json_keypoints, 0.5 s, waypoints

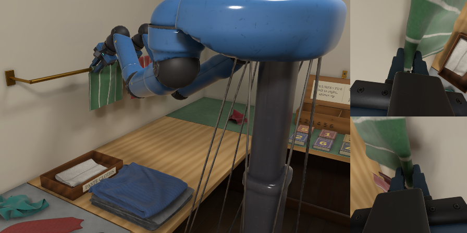R 756 -325 475, 71 1 -71, 71 1 71, 19. L 752 -145 474, 71 1 -70, -70 -1 -71, 19. Base. Camera -361 906 769, 51 -79 -33, -84 -55 2
{"right": {"points": [670.7, -325.5, 559.2, 742.0, -324.9, 460.8, 769.4, -324.6, 488.2]}, "left": {"points": [666.9, -145.6, 558.6, 738.6, -145.2, 460.4, 765.9, -144.8, 488.1]}, "base": [0.0, 0.0, 0.000]}

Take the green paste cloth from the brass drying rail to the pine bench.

{"right": {"points": [662.6, -325.4, 565.2, 734.7, -324.8, 467.6, 760.4, -324.6, 493.3]}, "left": {"points": [660.7, -145.8, 564.5, 732.6, -145.3, 466.8, 758.0, -144.9, 492.1]}, "base": [-0.1, 0.1, 0.000]}
